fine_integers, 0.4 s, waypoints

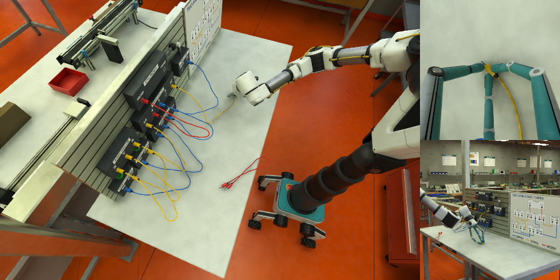R 590 -298 16, 19 -51 -84, -29 79 -55, 11, tips 0 -18 200, 10 3 197, -8 1 196. Base. Camera 492 507 899, 14 -47 -87, -95 -31 2
58953,-29801,1629,-5086,28695,-8554,1120,0,-1780,19973,983,261,19690,-789,148,19635,0,0,0

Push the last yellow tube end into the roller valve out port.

59639,-29125,1317,-6336,26608,-11276,0,0,-1699,19900,144,249,19475,264,-102,19246,-14,6,-4
